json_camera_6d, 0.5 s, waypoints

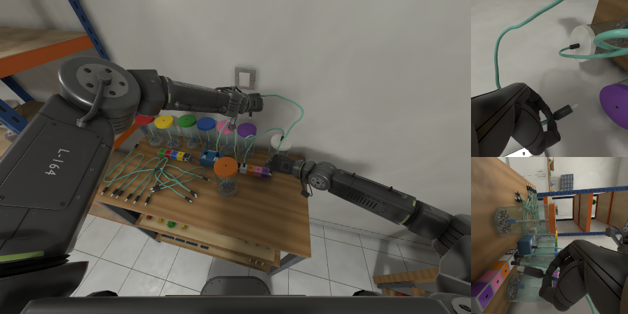R 149 32 644, -13 -10 99, -96 -22 -15, 0, tips 15 31 91, 16 45 92, 6 38 52, -9 37 47, -19 36 43. L 64 -203 641, -8 -28 96, -100 6 -7, 0, tips 15 -30 91, 16 -44 92, 6 -38 53, -8 -36 47, -18 -35 42. Base. Head 0 49. Camera 673, 0 -66 -75
{"right": {"position": [0.149, 0.032, 0.644], "rotation": [-0.232, 0.971, 0.064, -0.964, -0.220, -0.152], "gripper": 0.000, "thumb": [0.015, 0.031, 0.091], "index": [0.016, 0.045, 0.092], "middle": [0.006, 0.038, 0.052], "ring": [-0.009, 0.037, 0.047], "little": [-0.019, 0.036, 0.043]}, "left": {"position": [0.064, -0.203, 0.641], "rotation": [0.034, 0.958, 0.285, -0.996, 0.056, -0.072], "gripper": 0.000, "thumb": [0.015, -0.030, 0.091], "index": [0.016, -0.044, 0.092], "middle": [0.006, -0.038, 0.053], "ring": [-0.008, -0.036, 0.047], "little": [-0.018, -0.035, 0.042]}, "base": [0.000, 0.000, 0.000], "head": [-0.001, 0.849]}

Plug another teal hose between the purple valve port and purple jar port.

{"right": {"position": [0.148, 0.011, 0.723], "rotation": [-0.156, 0.909, 0.387, -0.983, -0.106, -0.148], "gripper": 0.000, "thumb": [0.020, 0.059, 0.067], "index": [0.023, 0.018, 0.065], "middle": [0.006, 0.038, 0.051], "ring": [-0.009, 0.036, 0.047], "little": [-0.019, 0.036, 0.043]}, "left": {"position": [0.059, -0.204, 0.715], "rotation": [-0.047, 0.892, 0.450, -0.983, 0.040, -0.180], "gripper": 0.000, "thumb": [0.019, -0.054, 0.073], "index": [0.022, -0.022, 0.073], "middle": [0.006, -0.038, 0.052], "ring": [-0.009, -0.036, 0.047], "little": [-0.018, -0.035, 0.043]}, "base": [0.000, 0.000, 0.000], "head": [0.001, 0.848]}
